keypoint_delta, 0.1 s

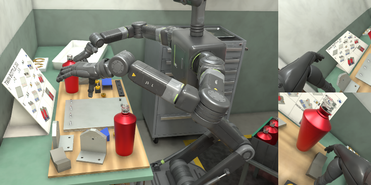R -320 684 1535, 0 100 -1, -98 0 -21, 96, tips 15 -12 123, 24 106 124, 6 106 125, -10 40 66, -22 39 59. L -203 454 904, -41 89 21, 86 46 -24, 96, tips 15 12 123, 21 -106 124, 4 -106 125, -13 -107 122, -28 -104 102. Base. Camera 762, 2 46 89, 100 -5 0

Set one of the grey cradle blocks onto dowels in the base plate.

R500512499t500500500i500500500m500500499r500500500l500500500 L500500500 B500500500
